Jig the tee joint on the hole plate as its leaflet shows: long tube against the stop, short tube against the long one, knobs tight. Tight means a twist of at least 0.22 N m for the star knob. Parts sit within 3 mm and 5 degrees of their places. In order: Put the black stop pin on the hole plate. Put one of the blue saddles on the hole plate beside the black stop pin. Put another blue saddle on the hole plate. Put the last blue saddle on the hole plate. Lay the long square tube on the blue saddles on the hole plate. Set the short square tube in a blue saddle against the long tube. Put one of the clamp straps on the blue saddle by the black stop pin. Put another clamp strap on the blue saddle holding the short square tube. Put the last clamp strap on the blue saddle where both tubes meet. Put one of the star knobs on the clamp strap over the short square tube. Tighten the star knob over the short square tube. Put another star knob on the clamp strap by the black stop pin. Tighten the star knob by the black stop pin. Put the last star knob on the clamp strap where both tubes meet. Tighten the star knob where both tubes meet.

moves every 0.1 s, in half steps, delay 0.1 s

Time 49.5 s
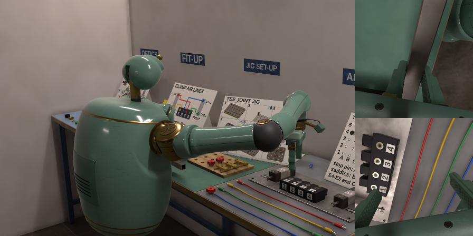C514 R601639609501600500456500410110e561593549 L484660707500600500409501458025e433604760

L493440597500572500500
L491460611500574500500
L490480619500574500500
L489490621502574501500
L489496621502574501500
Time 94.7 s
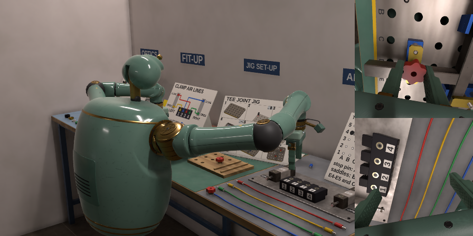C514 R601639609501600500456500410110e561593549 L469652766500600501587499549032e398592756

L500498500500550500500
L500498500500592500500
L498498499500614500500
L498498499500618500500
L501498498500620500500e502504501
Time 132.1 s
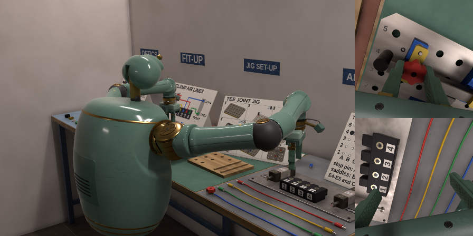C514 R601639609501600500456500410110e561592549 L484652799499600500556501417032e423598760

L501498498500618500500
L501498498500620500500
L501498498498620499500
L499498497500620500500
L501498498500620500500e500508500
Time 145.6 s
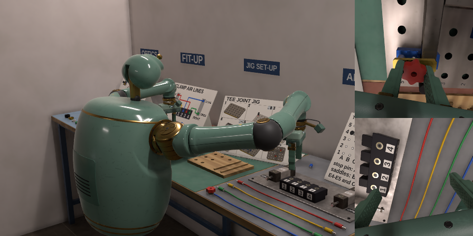C514 R601639609501600500456500410110e561592549 L484653799500600500402500479032e423605760

L500500500500620500500
L498500499500620500500
L498500499500620500500
L498500499500612500500e500510500
L500500500500570500500
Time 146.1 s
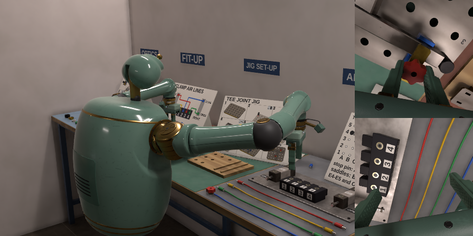C514 R601639609501600500456500410110e561592549 L484653799499600500435499576032e424609760

L500500500500526500500
hold
hold
L498500499500500500512
hold
hold
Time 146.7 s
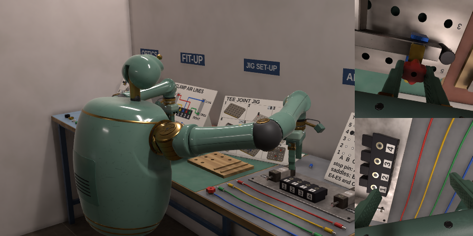C514 R601639609501600500456500410110e561592549 L484653799499600500444499583044e424609760

hold
L500498500500492500500
L500498500500450500500
L501498498501406498500
L498498499501382498500
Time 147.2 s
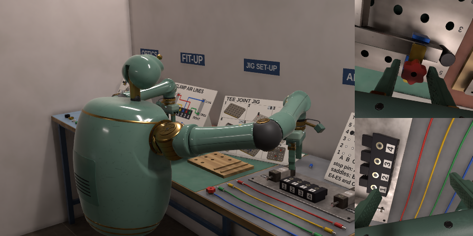C514 R601639609501600500456500410110e561592549 L484653799499600500426499567044e423608760

L498498499500378500500
L500498500500378500500
L501500498500378500500e498480499
L499500497500378500500
L498498499500376500500
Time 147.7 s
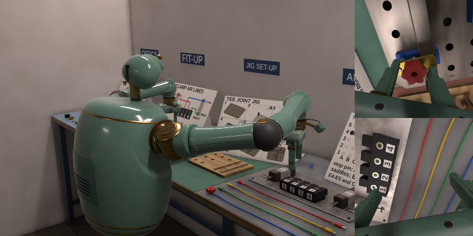C514 R601639609501600500456500410110e561592549 L484653799500600501407500463044e423604760

L500498500500378500500
L500498500500378500500
L498498499500376500500
L498500499500378500500e499478497
L498498499500376500500
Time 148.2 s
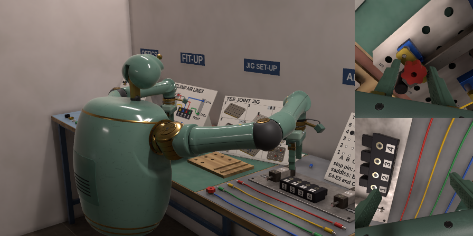C514 R601639609501600500456500410110e561592549 L484653799499600501494501400044e423600760

L500498500500378500500
L500500500500378500500
L500500500501378498500
L498498499501378498500
L498498499500378500500
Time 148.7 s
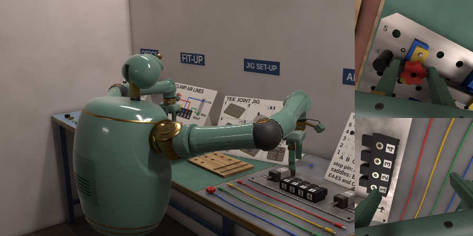C514 R601639609501600500456500410110e561592549 L484653799500600501587501451044e423596760

L498498499500378500500e503478497
L501498498500376500500
L499498497500378500500
L498498499501380498500
L498498499501394498500
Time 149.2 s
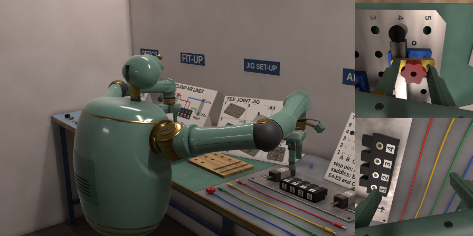C514 R601639609501600500456500410110e561592549 L484653799499600500582500557044e424591759

L500498500500414500460
L500498500500452500460
L498500499500484500460
L498500499500498500490
L498500499500508500490
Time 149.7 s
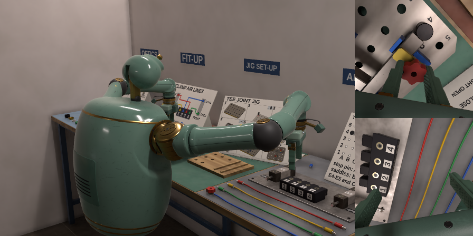C514 R601639609501600500456500410110e561592549 L484653799499600500544500590032e424590759

L498500499500548500490
L498500499500590500500e497510503
L498500499500612500500
L498500499500616500500
L498500499500616500500
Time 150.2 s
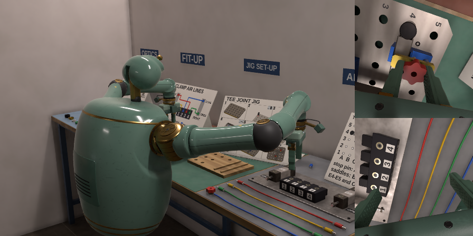C514 R601639609501600500456500410110e561593549 L484653799500600501589500545032e423593759

L500500500500616500500
L500500500500616500500e499512502
L498500499500618500500
L498500499500616500500
L498500499500616500500
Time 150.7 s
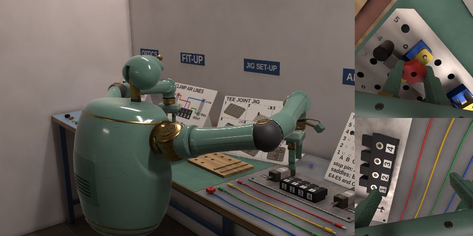C514 R601639609501600500456500410110e561593549 L484653799500600501583501444032e423597760

L500500500500616500500
L500500500500614500500e502510501
L500500500500614500500
L500500500500616500500
L498500499500616500500
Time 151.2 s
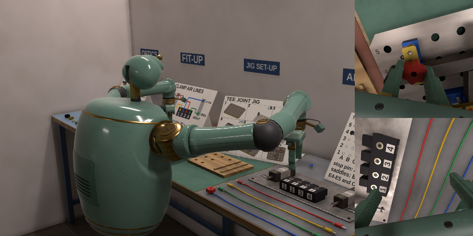C514 R601639609501600500456500410110e561592549 L484653799500600500492500400032e423601760

L498500499500618500500
L500500500500616500500
L500500500500616500500e503508499
L500500500500616500500
L498500499500614500500
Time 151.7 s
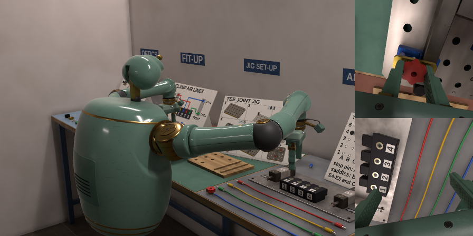C514 R601639609501600500456500410110e561592549 L484653799500600500409500459032e423604760

L498500499500616500500
L498500499500616500500
L500500500500618500500
L500500500500608500500
L498500499500570500500
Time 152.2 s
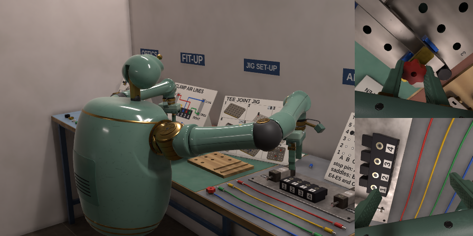C514 R601639609501600500456500410110e561592549 L484653799500600500419500559032e424609760

L498500499500528500500
hold
L498500499500506500500
hold
hold
L498500499500504500514
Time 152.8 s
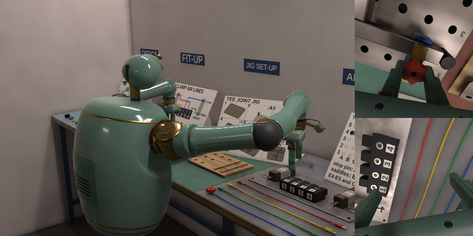C514 R601639609501600500456500410110e561592549 L484653799500600500432500573032e424609760

hold
hold
hold
L501498498
hold
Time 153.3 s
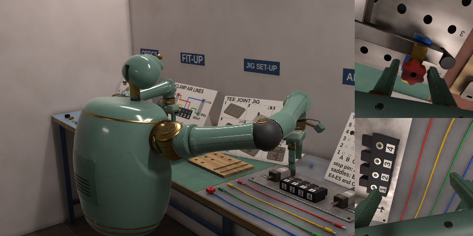C514 R601639609501600500456500410110e561592549 L484653799500600500433500574046e423609760

hold
hold
L498478499
L498454499
L500434494500498500500
L506434481500494500500
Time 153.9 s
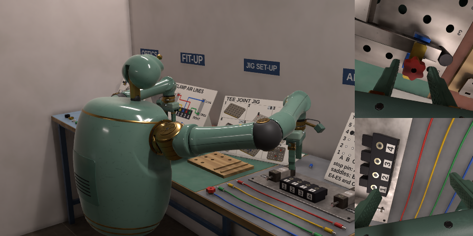C514 R601639609501600500456500410110e561592549 L484647799500600500433500574046e424605760

L515458443500478500500e489468500
L524488404500462500500
L526504383500454500500
L528508379497454501500
L529508380497454501500
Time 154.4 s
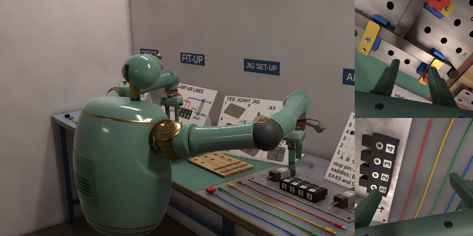C514 R601639609501600500456500410110e561592549 L489641778500600502415499553046e421600760

L530508378498454499500
L528508378498452499500
L528508379498452499500
L529508380497454501500
L530508378497454501500
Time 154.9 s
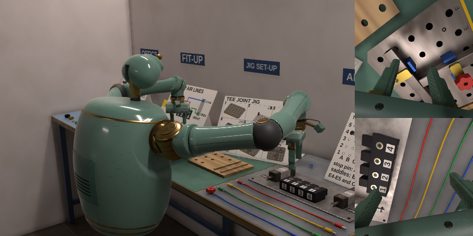C514 R601639609501600500456500410110e561592549 L497643747500600502401500513046e428595759

L530508378498452499500
L530508378498452499500
L530508378498454499500e576464473
L529506380498454499500e580458463
L530506378498454499500
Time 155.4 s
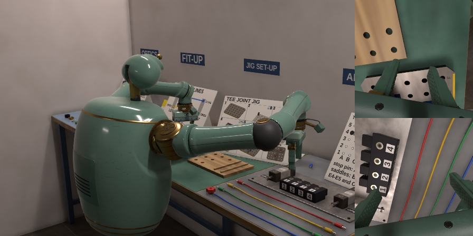C514 R601639609501600500456500410110e561592549 L506645716500600502404500471046e447586753

L530506378498454499503
L528508378498452499500
L529508380498452499500
L530508378498454499500
L530508378498454499500
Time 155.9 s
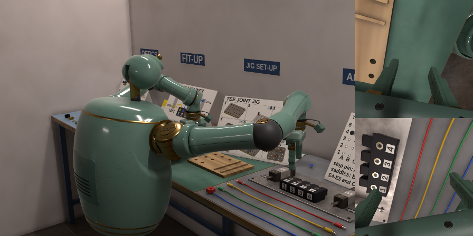C514 R601639609501600500456500410110e561592549 L514647685500600502425501433049e470577735

L530506378499454497500
L530508378499452497500
L530518378499452497500
L530530385496454498500
L525552402496456498500
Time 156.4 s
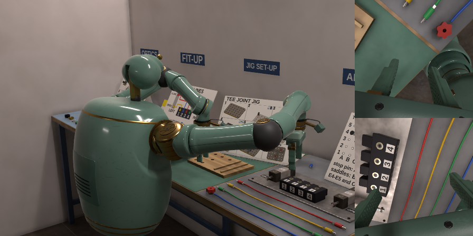C514 R601639609501600500456500410110e561592549 L522651654500600502460502409049e486573708

L518572423499458497500e540542428
L510568454499468497500e532552459
L505552478497480497500e518540488
L500530494496490498500e509524499
hold
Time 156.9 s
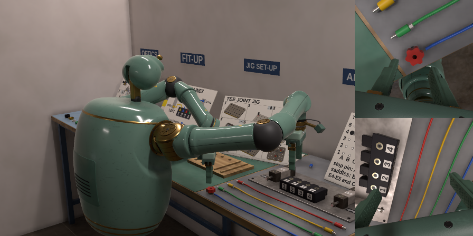C514 R601639609501600500456500410110e561593549 L526665641500600502486502401049e493581698

hold
L501498498
L501502498
L504516500501500498500e505520504
L506534500e509540510
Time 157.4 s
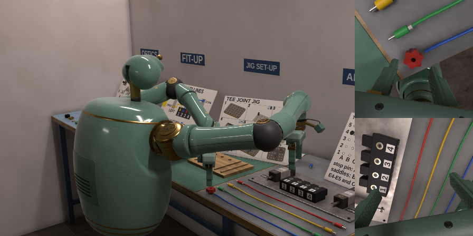C514 R601639609501600500456500410110e561592549 L526668641501600501488501401049e494584698

L506542500e510546506
L502540501e507536503
L498528499e504520502
L498514499e502504496
hold
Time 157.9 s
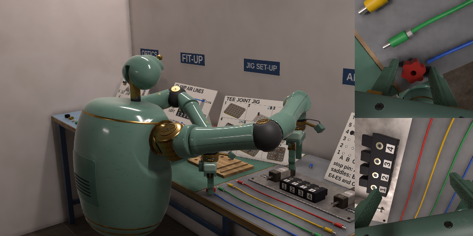C514 R601639609501600500456500410110e561592549 L527677641501600501488501401049e495592698

hold
hold
L500500500498500499460
L500500500498498499460
L498498499500500500460
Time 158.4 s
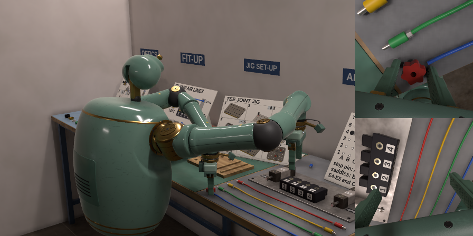C514 R601639609501600500456500410110e561592549 L527677641501600500488500401032e495591699

L498498499500500500490
L498498499500500500490
L498500499500500500490
hold
hold
L500498500
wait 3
L498478499
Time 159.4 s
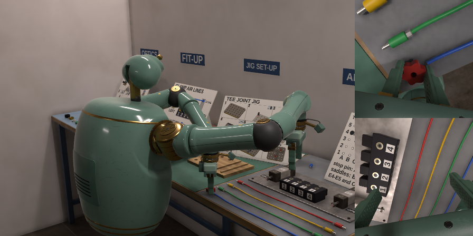C514 R601639609501600500456500410110e561592549 L527676641501600500488501401032e495591698

L499454502500496500500
L498424510500478500500
L495404524500458500500
L491402548502446501500
L487416575502440501500
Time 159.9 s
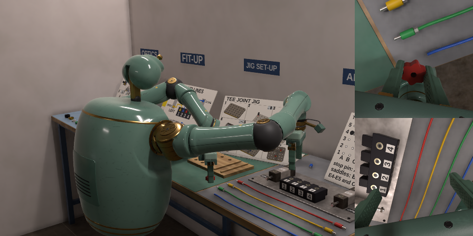C514 R601639609501600500456500410110e561592549 L526659644502600501509500400032e490576703

L484440597499438502500
L482460612499438502500
L480480617499438502500
L479490621502438501500
L479496621502438501500
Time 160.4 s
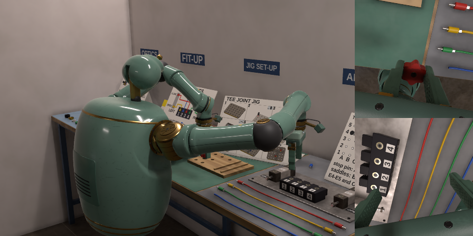C514 R601639609501600500456500410110e561592549 L522648671501600500560499420032e474564721

L481498622502438501500
L480500624500438500500
L481500622500438500500e438508563
L481498622502438501500e439520564
L479498621501438503500e443528559
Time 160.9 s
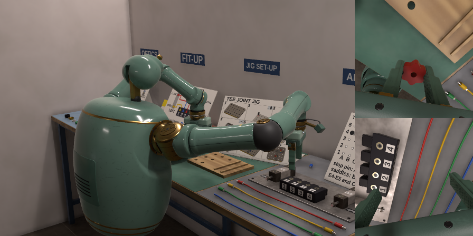C514 R601639609501600500456500410110e561592549 L517647703501600501593499464032e457564737

L479498621502438501500e442536558
L479500621502438501500e442528547
L480500624500438500500e445524538
L481500620500440500500e452526532
L481500622502438501500e456526528
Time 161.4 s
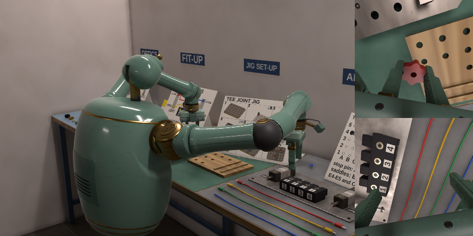C514 R601639609501600500456500410110e561592549 L511647734500600500598500519032e442572749

L481500620502438501500e467528523
L480498617502440501500e473526519
L481500609502446501500
L485504585502458501500
L491506553502474501500
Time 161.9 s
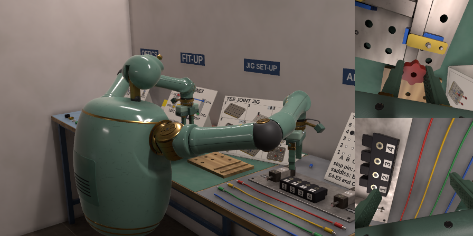C514 R601639609501600500456500410110e561592549 L506647764500600500575500566032e436577753

L495504524502488501500
hold
hold
hold
L500508500501498498500
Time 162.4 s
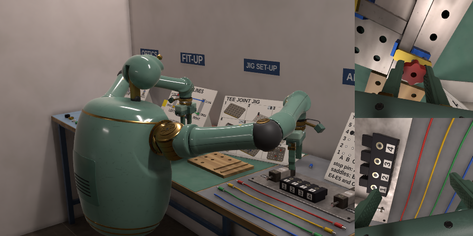C514 R601639609501600500456500410110e561592549 L505647768499600501570500572032e436578753

L502514501
L499514502
L500508500
L498510499
L498512499
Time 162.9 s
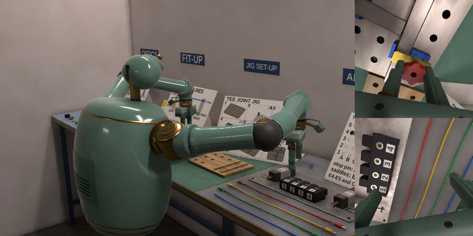C514 R601639609501600500456500410110e561592549 L505650769500600501569499572032e436579754

hold
hold
L500502500498548499500e493530512
L502502501500596500500
L502502501500618500500
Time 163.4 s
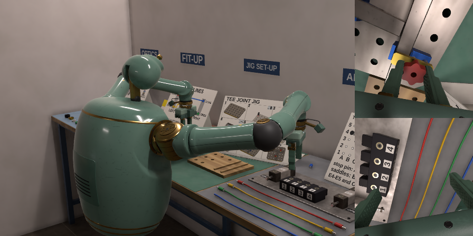C514 R601639609501600500456500410110e561592549 L505652769500600501578500563032e436582755

L502502501500622500500
L502502501500620500500
L500502500500620500500
L500502500500620500500
L501502498500620500500
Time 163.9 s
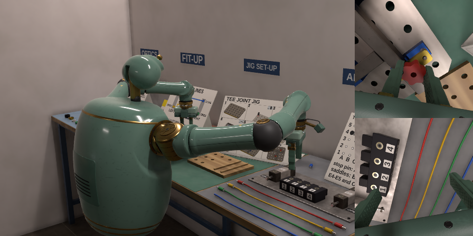C514 R601639609501600500456500410110e561592549 L506652769500600501588500452032e434592758

L501502498500622500500
L501502498500622500500
L501502498500622500500e499518502
L500502500502620501500
L500502500502620501500
